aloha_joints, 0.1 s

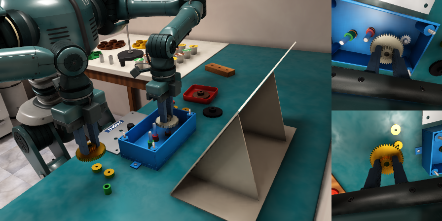R joints 101 59 -104 126 -88 83 -114, 359 -221 121, -1 0 -100, 0 100 0, 23. L joints 90 21 -100 103 -92 80 -98, 405 31 78, 0 0 -100, 1 100 0, 22. Torso joints 412. Base. Camera 806 -548 487, -50 72 -49, 84 54 -7
[1.577, 0.368, -1.741, 1.806, -1.605, 1.403, -1.708, 0.20, 1.761, 1.035, -1.820, 2.204, -1.529, 1.447, -1.986, 0.21, 0.412, 0.000, 0.000, 0.000]

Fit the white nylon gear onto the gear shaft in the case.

[1.568, 0.367, -1.747, 1.803, -1.615, 1.396, -1.707, 0.17, 1.763, 1.035, -1.819, 2.204, -1.528, 1.448, -1.986, 0.14, 0.413, 0.000, 0.000, 0.000]
